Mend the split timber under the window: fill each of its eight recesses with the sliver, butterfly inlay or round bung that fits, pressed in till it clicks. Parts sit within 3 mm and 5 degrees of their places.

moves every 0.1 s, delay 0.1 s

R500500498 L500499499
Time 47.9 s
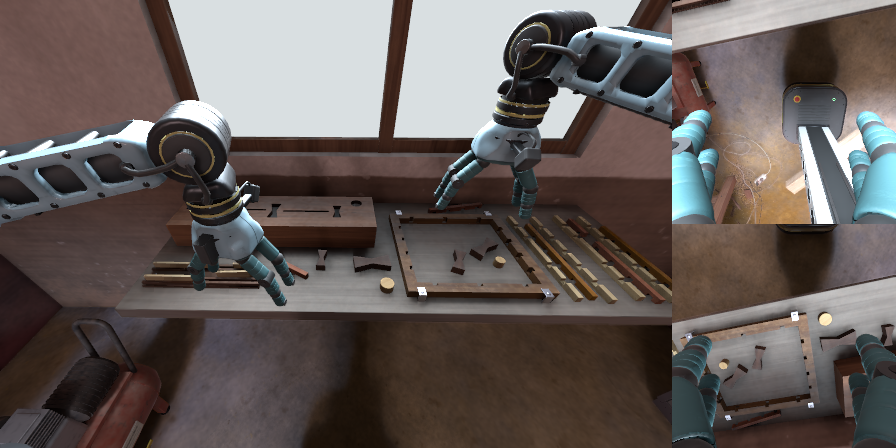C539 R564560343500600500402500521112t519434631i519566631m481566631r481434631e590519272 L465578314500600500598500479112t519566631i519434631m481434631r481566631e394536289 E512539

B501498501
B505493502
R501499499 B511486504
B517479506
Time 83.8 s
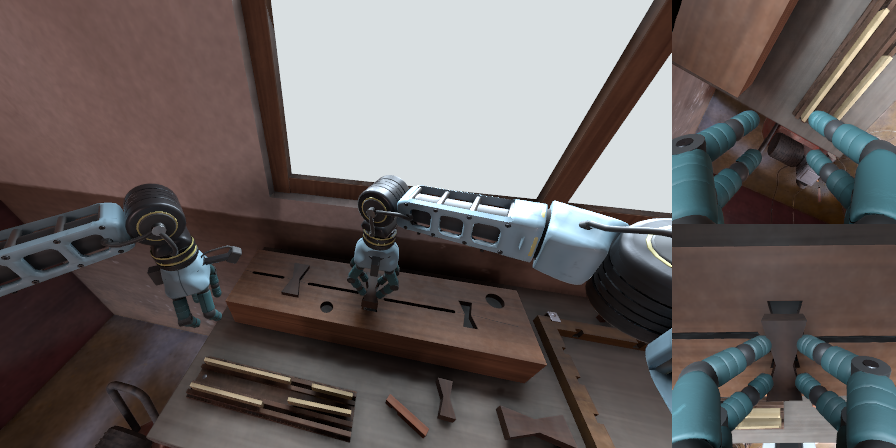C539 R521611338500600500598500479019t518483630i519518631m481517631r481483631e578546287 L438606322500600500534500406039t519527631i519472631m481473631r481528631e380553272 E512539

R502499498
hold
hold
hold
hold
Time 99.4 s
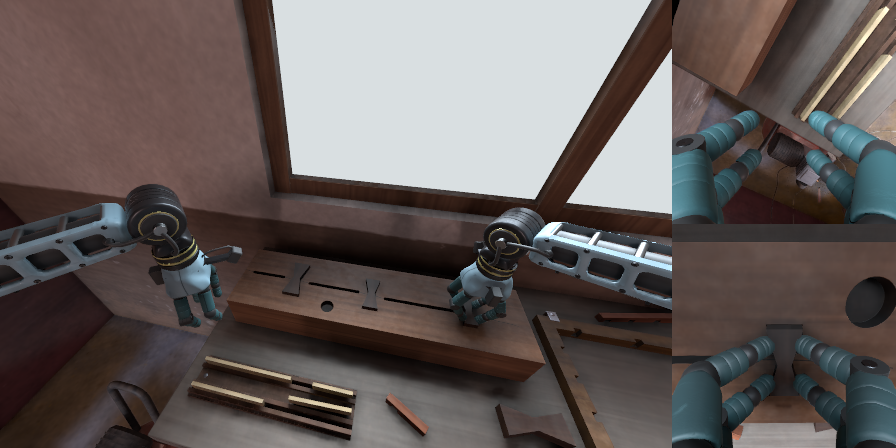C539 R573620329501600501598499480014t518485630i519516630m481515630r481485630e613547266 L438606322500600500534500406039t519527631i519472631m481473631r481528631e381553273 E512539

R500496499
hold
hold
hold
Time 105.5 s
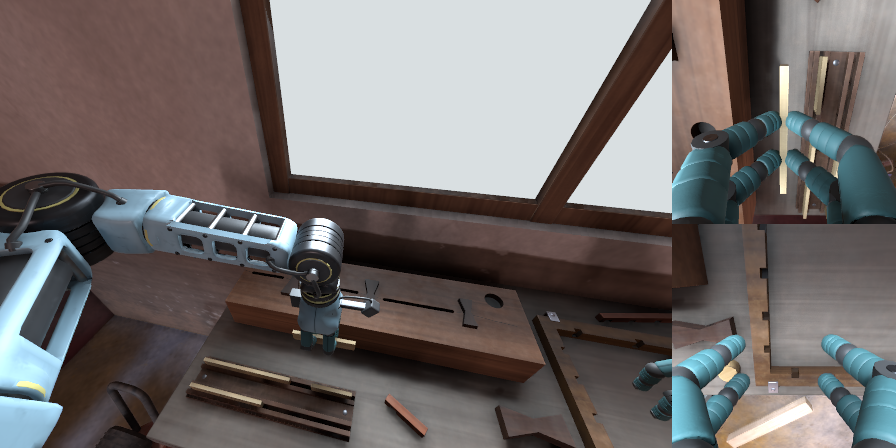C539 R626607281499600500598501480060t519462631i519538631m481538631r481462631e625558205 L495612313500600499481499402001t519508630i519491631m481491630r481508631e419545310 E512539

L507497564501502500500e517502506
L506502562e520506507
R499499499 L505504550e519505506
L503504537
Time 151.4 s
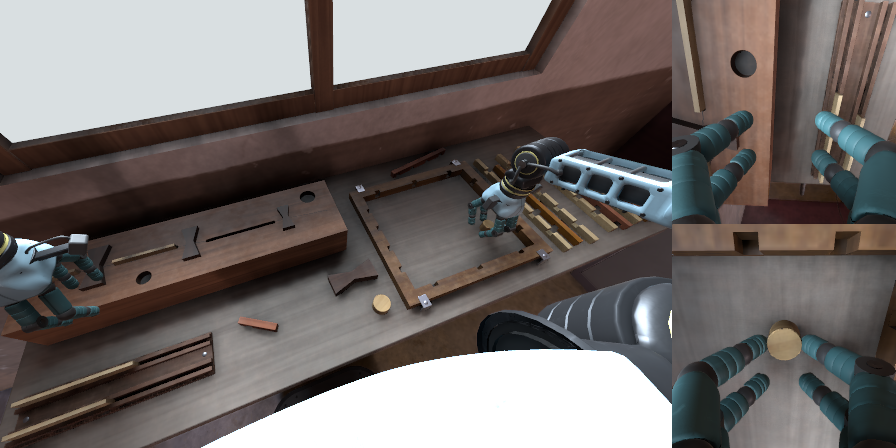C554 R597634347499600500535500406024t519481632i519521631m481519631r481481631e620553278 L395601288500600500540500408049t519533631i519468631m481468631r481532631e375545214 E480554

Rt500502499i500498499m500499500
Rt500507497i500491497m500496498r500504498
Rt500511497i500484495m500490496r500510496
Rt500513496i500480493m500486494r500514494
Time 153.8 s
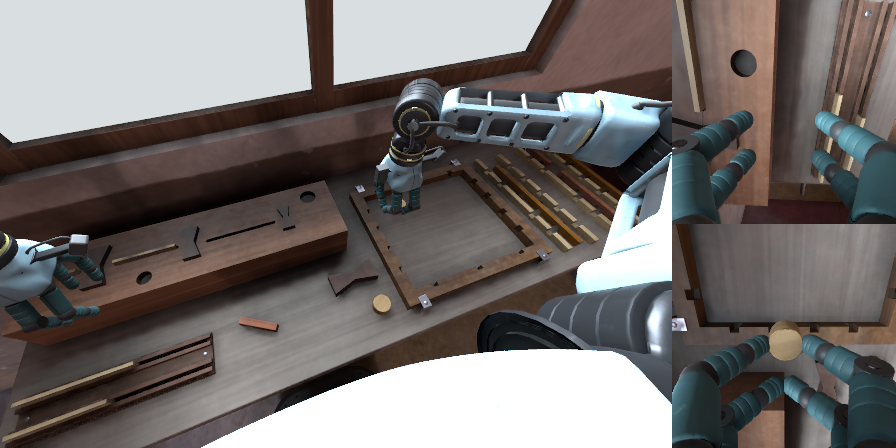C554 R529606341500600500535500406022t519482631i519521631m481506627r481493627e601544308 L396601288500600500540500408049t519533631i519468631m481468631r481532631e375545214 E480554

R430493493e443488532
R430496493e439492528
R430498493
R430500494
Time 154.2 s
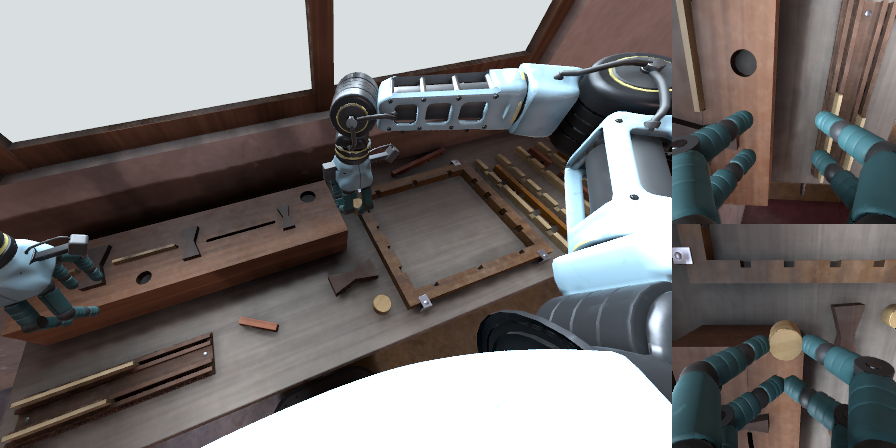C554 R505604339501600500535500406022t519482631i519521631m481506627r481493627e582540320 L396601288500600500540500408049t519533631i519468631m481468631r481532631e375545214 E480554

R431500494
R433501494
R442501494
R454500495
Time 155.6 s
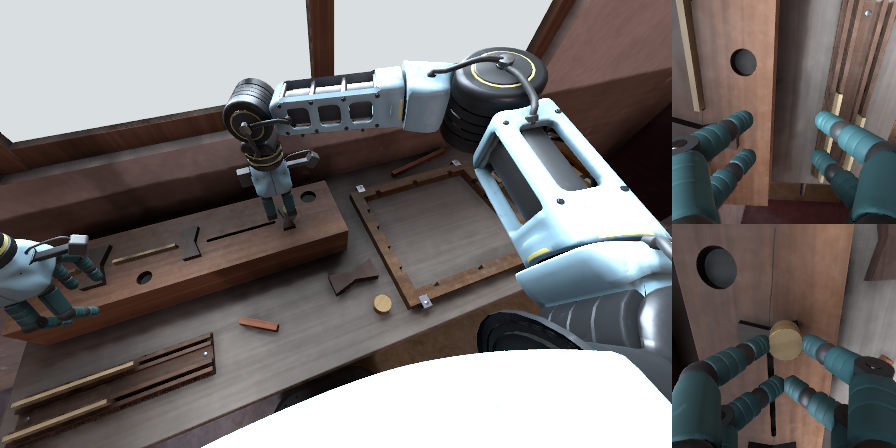C554 R471604336500600500535500406022t519482631i519521631m481506627r481493627e547540325 L396601288500600500540500408049t519533631i519468631m481468631r481532631e376545214 E480554

hold
hold
R501500499
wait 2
B500505500
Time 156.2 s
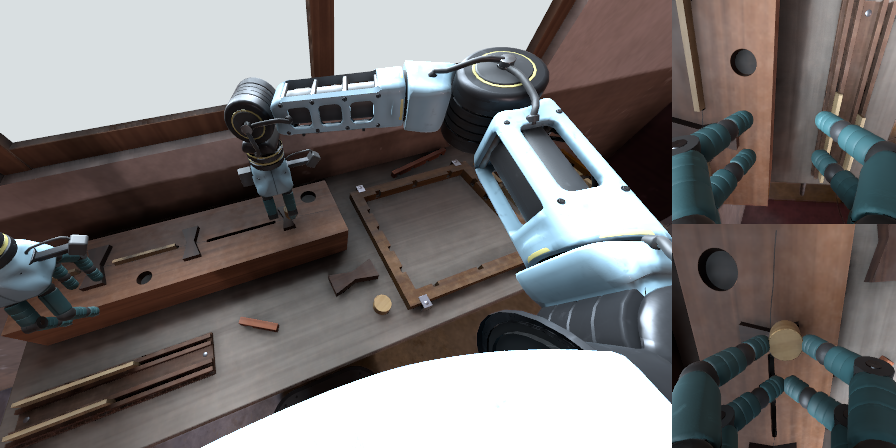C554 R472604336500600500535500406022t519482631i519521631m481506627r481493627e548540325 L396601288500600500540500408049t519533631i519468631m481468631r481532631e376545214 E480554

B499513500
B498524499
B497533499
B496542499
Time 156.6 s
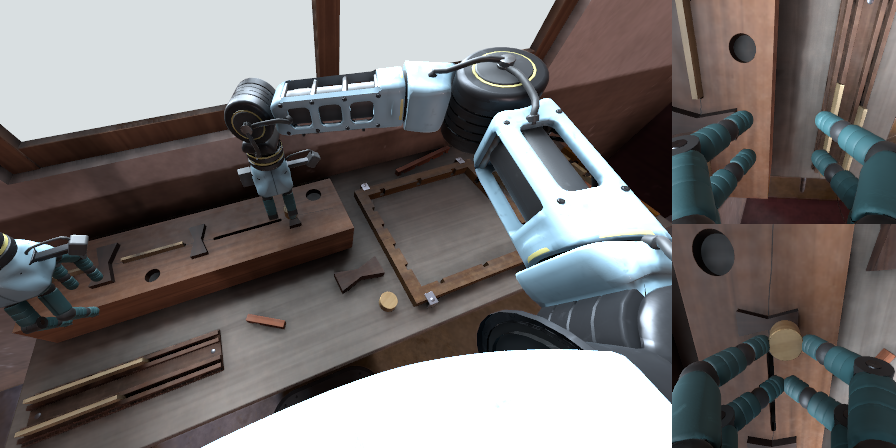C554 R471604336499600500535500406022t519482631i519521631m481506627r481493627e548540325 L395601287499600499540500408049t519533631i519468631m481468631r481532631e376545214 E480554

B495549500
B495555500
B495559499
B495562499
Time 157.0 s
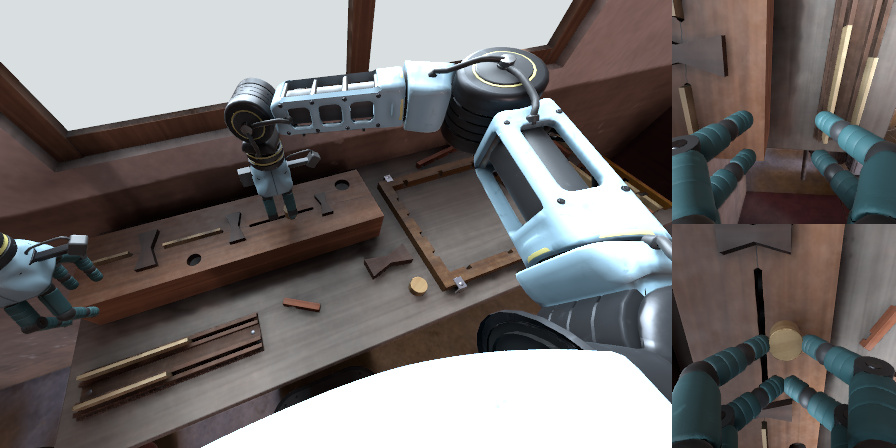C554 R472604336499600500535500406022t519482631i519521631m481506627r481493627e550540327 L396601288500600500540500408049t519533631i519468631m481468631r481532631e378545215 E480554

B494564499
B494563499
B495561499
B495558499
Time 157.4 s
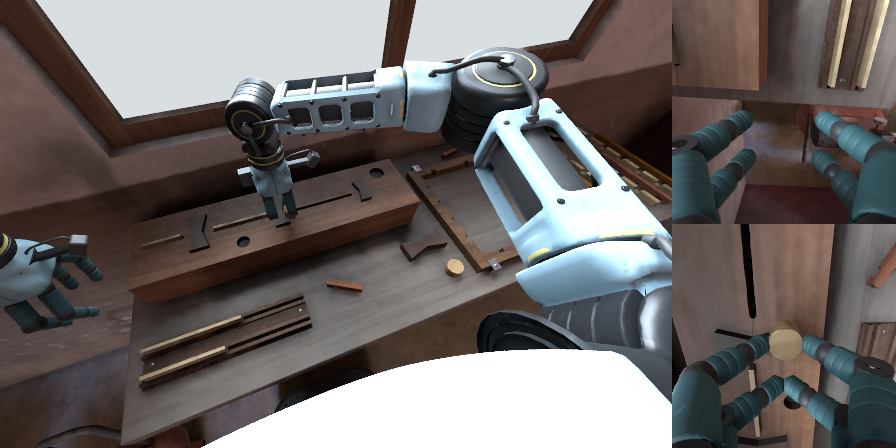C554 R472604336500600500535500406022t519482631i519521631m481506627r481493627e551540327 L396601288500600500540500408049t519533631i519468631m481468631r481532631e379545215 E480554

B495553499
B496546499
B497539500
B497530500
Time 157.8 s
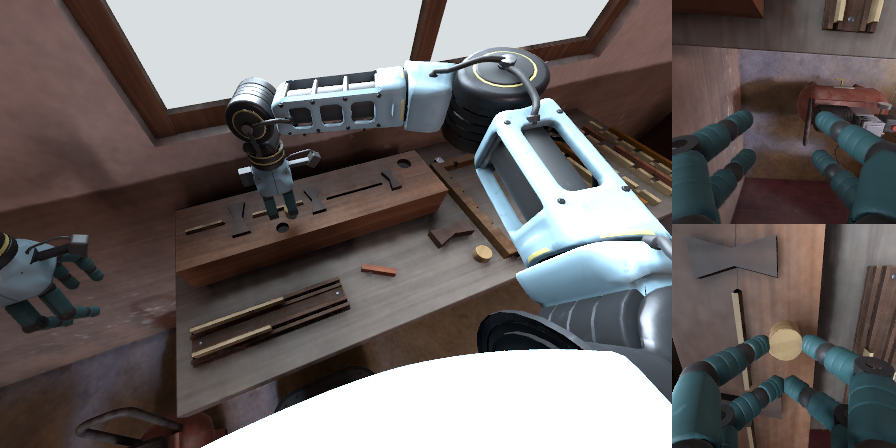C554 R472604337500600500535500406022t519482631i519521631m481506627r481493627e550540327 L396601288500600500540500408049t519533631i519468631m481468631r481532631e378545215 E480554

B498521500
B499511500
hold
hold
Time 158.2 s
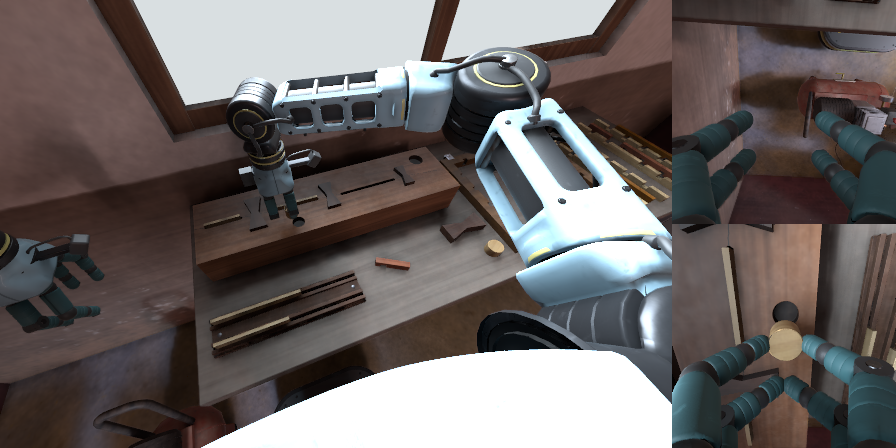C554 R472604337500600500535500406022t519482631i519521631m481506627r481493627e549540326 L396601288500600500540500408049t519533631i519468631m481468631r481532631e377545215 E480554

hold
Rt500510497i500480492
hold
hold
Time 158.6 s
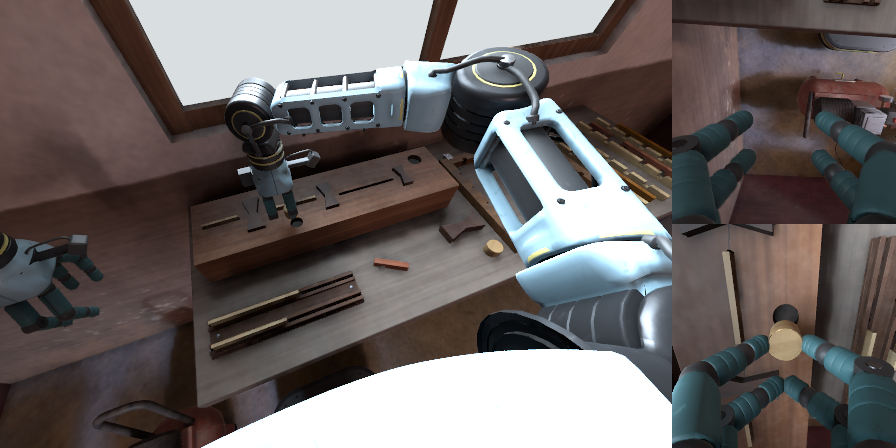C554 R472604336500600500535500406022t519482631i519520631m481506627r481493627e547540325 L396601288500600500540500408049t519533631i519468631m481468631r481532631e375545214 E480554

hold
hold
R505508500t500514495i500476490m500492496r500508496
R508517501t500523490i500465481m500480488r500520488
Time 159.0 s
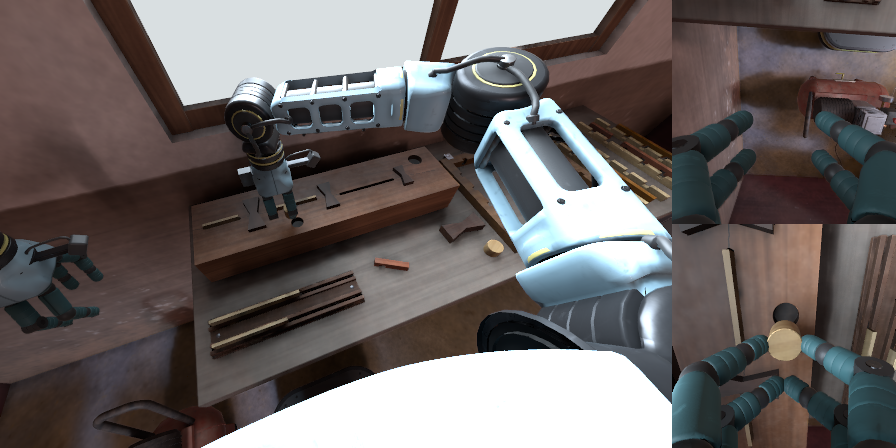C554 R472604336500600500535500406022t519482631i519520631m481506627r481494627e547540325 L396601288500600500540500408049t519533631i519468631m481468631r481532631e376545214 E480554

R509522501t500529485i500458472m500473481r500526481
R507520501i500458472r500526481
R504516500t500529485i500457472m500474481r500526481
R502512500500500500500
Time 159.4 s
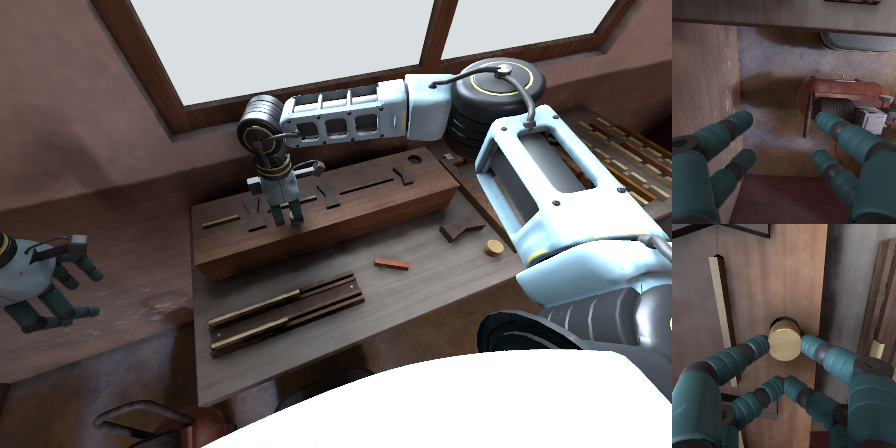C554 R474611337500600500535500406021t519483631i519519631m481505626r481495626e549543326 L396601288500600500540500408049t519533631i519468631m481468631r481532631e376545214 E480554

R501510499
R501510499
R502511499
R502511500
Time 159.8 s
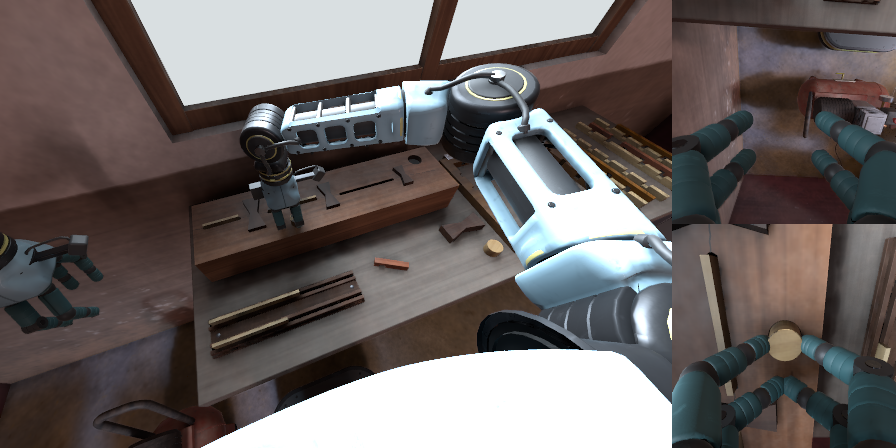C554 R474614337500600500535500406020t519483631i519519631m481505626r481495626e549545326 L396601288500600500540500408049t519533631i519468631m481468631r481532631e376545214 E480554

R502505499
R502502499
R502501499
hold
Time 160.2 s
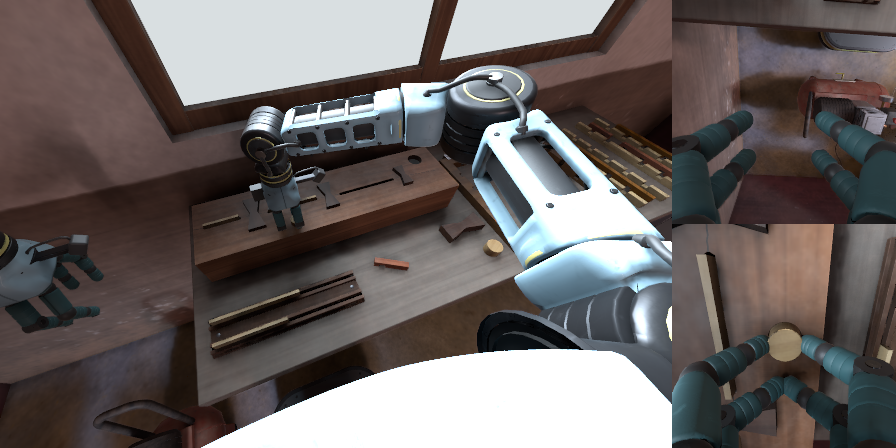C554 R474615337500600500535500406020t519483631i519520631m481505626r481495626e548545326 L396601288500600500540500408049t519533631i519468631m481468631r481532631e376545215 E480554

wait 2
R502500499t500515494i500475489m500486492r500514492
Rt500501500i500501500m500501500r500501500
R502499499t500498500i500502500m500502500r500498500
R502497500t500496500i500504500m500504500r500496500
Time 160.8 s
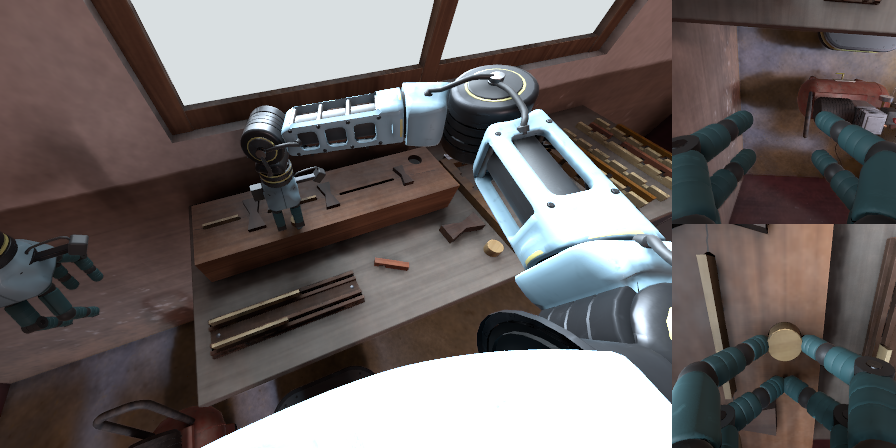C554 R474615337500600500535500406024t519481631i519521631m481507627r481494627e549545326 L396601288500600500540500408049t519533631i519468631m481468631r481532631e376545214 E480554

R502491499t500494500i500505500m500510502r500489502
R502485499t500494500i500505500m500512503r500487503
R502486499t500498500i500501500m500512503r500488503
Ri500499500m500509502r500491502
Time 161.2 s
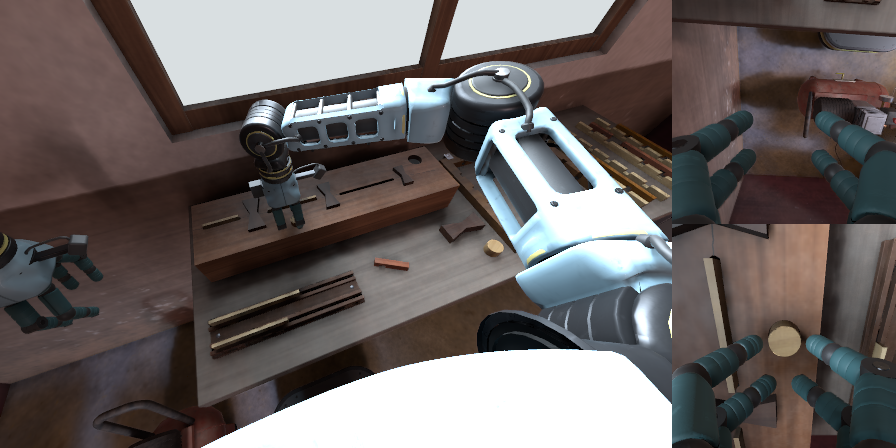C554 R474612337500600500535500406035t519475631i519526631m481516629r481484629e549544326 L396601288500600500540500408049t519533631i519468631m481468631r481532631e376545214 E480554

Ri500498500
Rm500504501
Rr500498501
Rt500505500i500495500m500496501r500504501
Rm500496500
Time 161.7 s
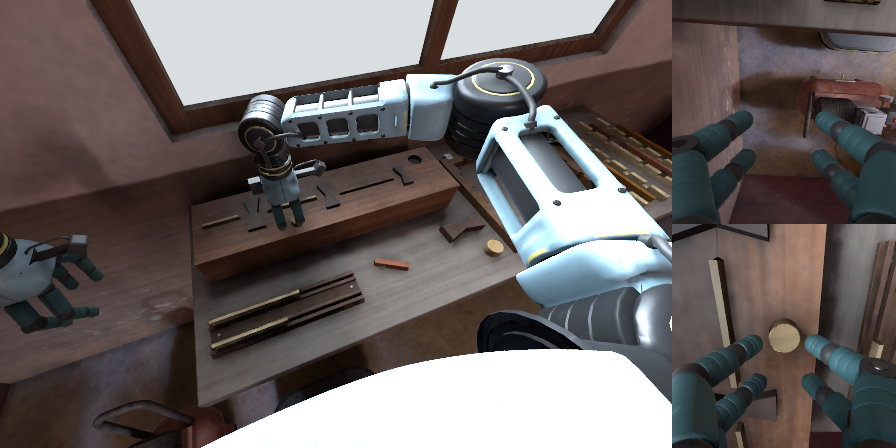C554 R474610337500600500535500406032t519476631i519524631m481523631r481477631e550543326 L396601288500600500540500408049t519533631i519468631m481468631r481532631e376545214 E480554

Rt500505500i500495500m500495500r500505500
Rt500505500i500495500m500495500r500506500
Rt500505500i500495500m500495500r500506500
Rt500505500i500495500m500495500r500505500
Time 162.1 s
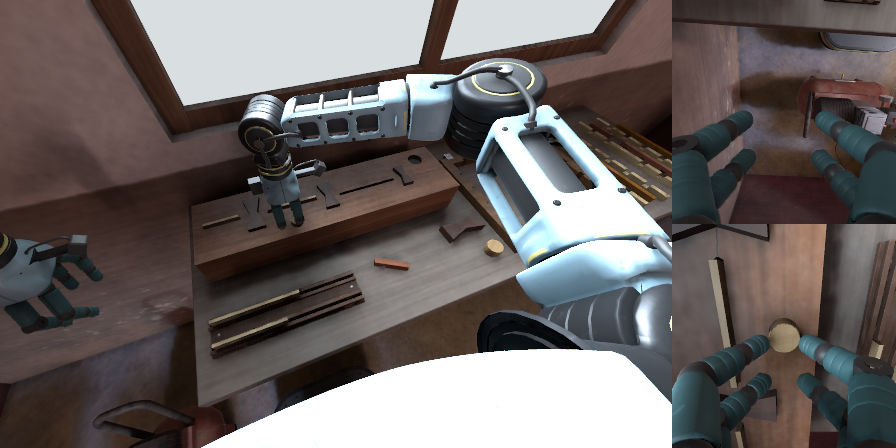C554 R474610337500600500535500406021t519482631i519519631m481519631r481482631e550543326 L396601288500600500540500408049t519533631i519468631m481468631r481532631e376545214 E480554

Rt500505500i500495500m500495500r500505500
Rt500505500i500495500m500495500r500505500
Ri500495500m500495500
Rt500505498i500491497m500491497r500509496
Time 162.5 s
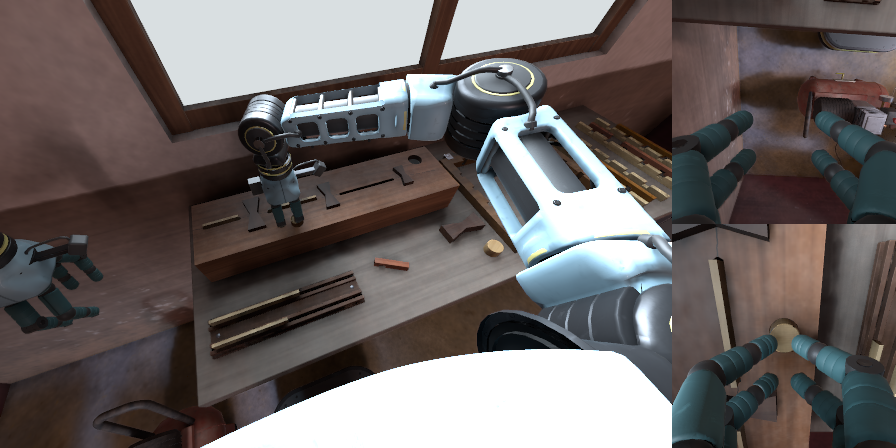C554 R474610337500600500535500406009t519488631i519513631m481513631r481488631e549543326 L396601288500600500540500408049t519533631i519468631m481468631r481532631e376545214 E480554

R501500499t500501500i500498500m500498500r500501500
R501503499t500505498i500492497m500493497r500508497
R501507499t500498501i500502501m500502501r500498501
R501511499t500499501
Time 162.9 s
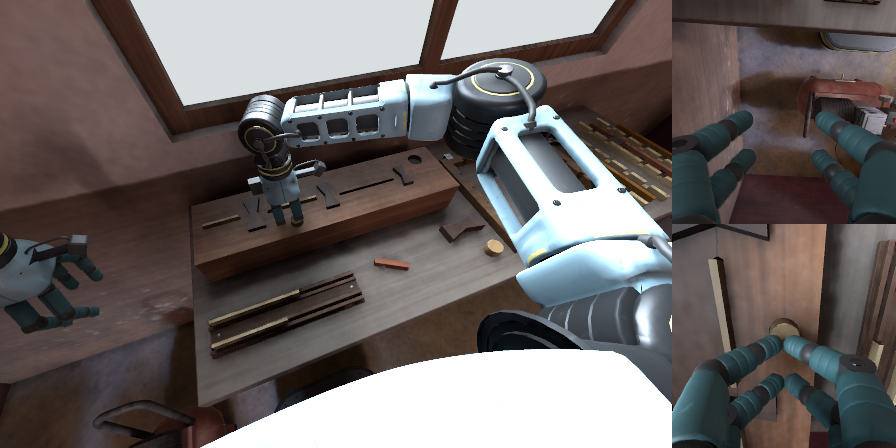C554 R474611337500600500535500406000t519491630i519508630m481508630r481492630e549543326 L396601288500600500540500408049t519533631i519468631m481468631r481532631e376545214 E480554

R501514499r500497501
R502518499
R502521499t500498501i500503502
R502518499i500504502
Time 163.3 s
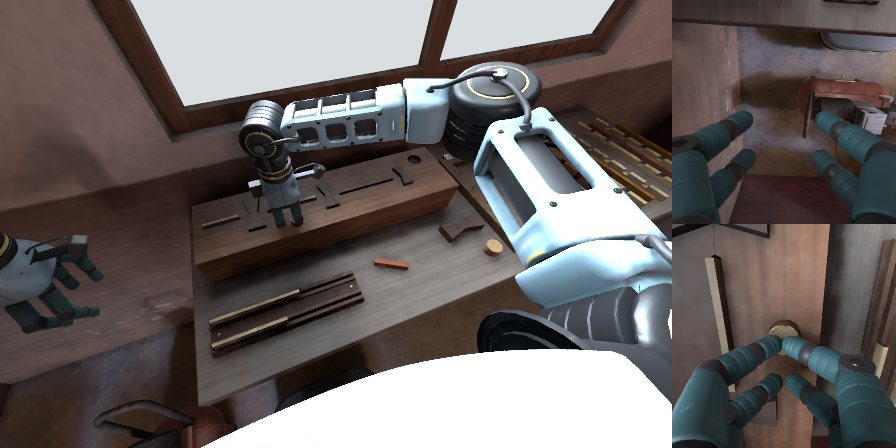C554 R474613338500600501535501406000t519492630i519507629m481509631r481491631e548545327 L396601288500600500540500408049t519533631i519468631m481468631r481532631e375545215 E480554

R502517499m500499500r500501500
R502512500t500501501i500498500m500494498r500506498
R502507500t500505499i500492497m500488495r500512495
Rt500510496i500485493m500483491r500517491
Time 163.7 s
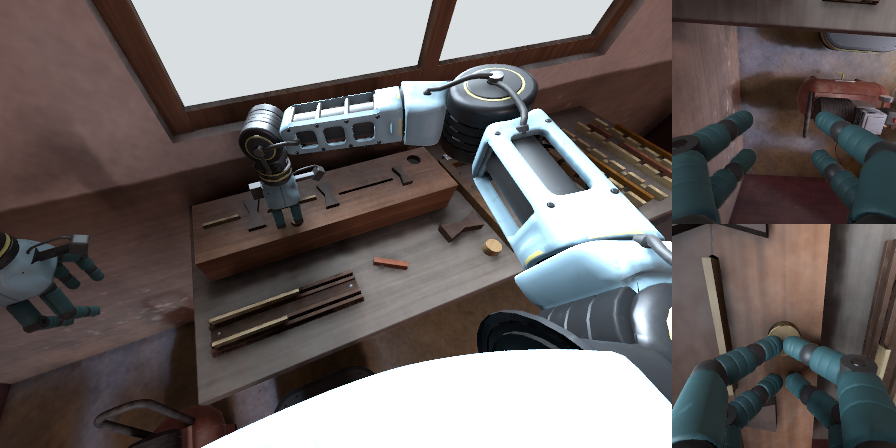C554 R474614338501600502535502406000t519492629i519507629m481508631r481492630e548545327 L395602289500600500540500408049t519533631i519468631m481468631r481532631e375545216 E480554

R502506499t500508497i500487494m500485492r500515492
Rt500506498i500489496m500488494r500512494
Ri500491496r500511494
Rt500505498m500489494
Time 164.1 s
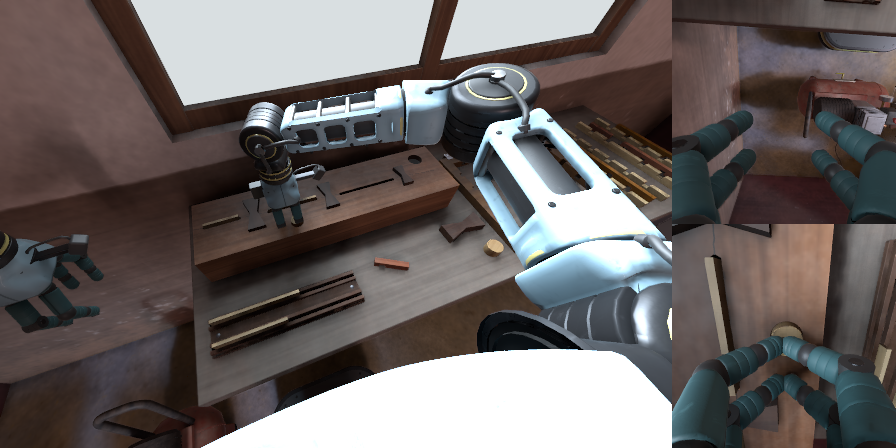C554 R474613338500600501535501406000t519494628i519505628m481506630r481495630e549545326 L396601288500600500540500408049t519533631i519468631m481468631r481532631e376545214 E480554

R502505498t500505498i500492496m500490495r500510495
R502501498t500499500i500499499m500497498r500503498
R502496497t500488502i500513502m500511501r500489501
R501487496t500481503i500522503m500520502r500479502
R500480492t500480502i500521502m500520501r500480501
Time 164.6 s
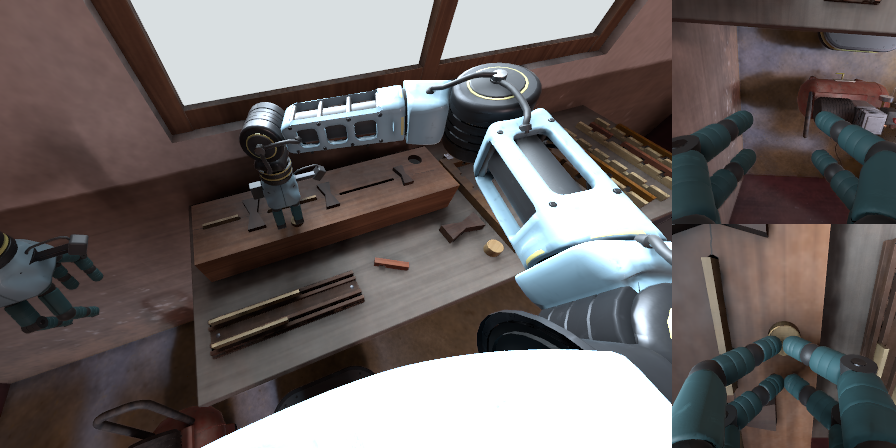C554 R474613337500600500535500406007t519487630i519510629m481510630r481490630e549545326 L396601288500600500540500408049t519533631i519468631m481468631r481532631e376545214 E480554

R496481476t500489501
R492488460i500506500r500494500
R489497446m500503500
R487503440
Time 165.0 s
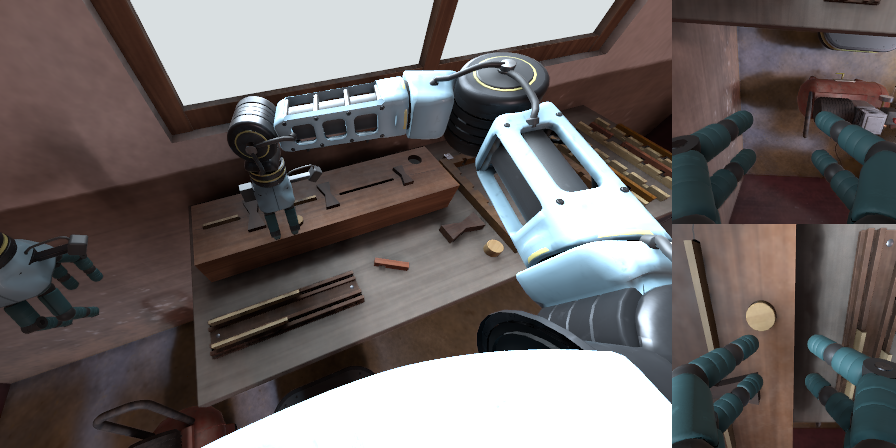C554 R472607328500600500535500406039t519472631i519527631m481527631r481473631e549542326 L396601288500600500540500408049t519533631i519468631m481468631r481532631e375545214 E480554

R487509437e476498496
R487514438
R488519439
R488522441
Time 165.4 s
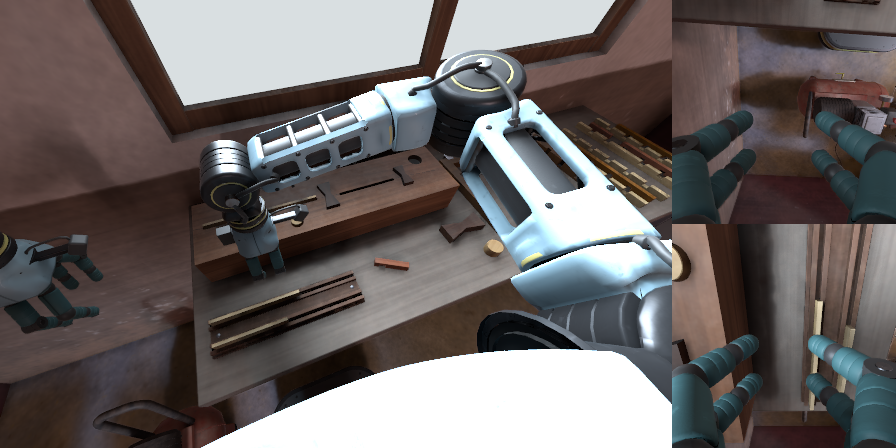C554 R467611307500600501535501406039t519472631i519527631m481527631r481473631e542541325 L396601288500600500540500408049t519533631i519468631m481468631r481532631e376545214 E480554

R488524443
R489523447
R492519457
R495514468
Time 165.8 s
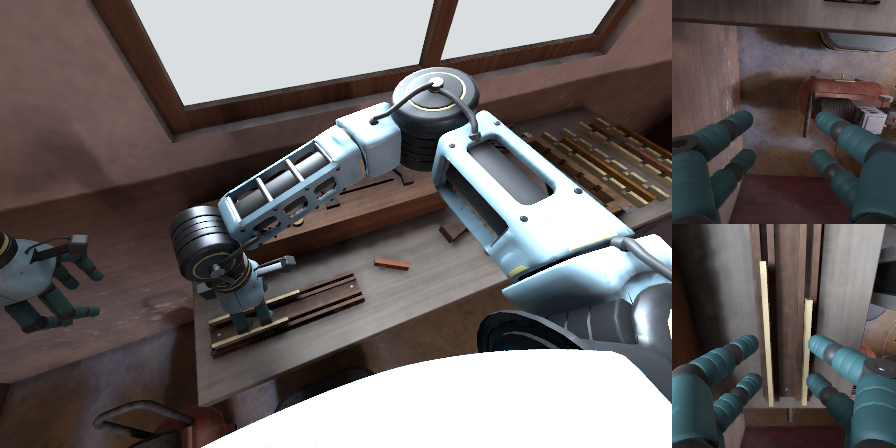C554 R463618290500600501535500406039t519472631i519527631m481527631r481473631e530544322 L396601288500600500540500408049t519533631i519468631m481468631r481532631e376545214 E480554

R498508482
hold
hold
hold
